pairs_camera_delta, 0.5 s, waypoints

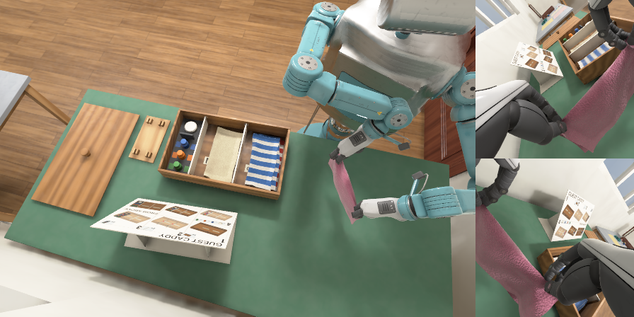R 350 -1 885, 2 38 92, -93 35 -12, 0, tips 15 43 122, 23 57 124, 4 55 124. L 388 167 818, 2 37 93, 100 -3 -1, 0, tips 18 -43 123, 16 -57 125, 4 -52 123. Base. Camera 1063, -4 -37 -93

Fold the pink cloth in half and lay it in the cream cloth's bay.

R: position x=+0 y=-1 z=+0 rotation rx=-0.1 ry=+0.0 rz=+0.0 thumb thumb_x=+4 thumb_y=+22 thumb_z=-11 index index_x=-3 index_y=-16 index_z=-7 middle middle_x=+1 middle_y=-7 middle_z=-4 | L: position x=+0 y=-2 z=+0 rotation rx=-0.2 ry=+0.0 rz=+0.0 thumb thumb_x=+0 thumb_y=-24 thumb_z=-12 index index_x=+3 index_y=+19 index_z=-8 middle middle_x=+1 middle_y=+6 middle_z=-3 | base forward=+42 left=-126 turn_left=-15.8
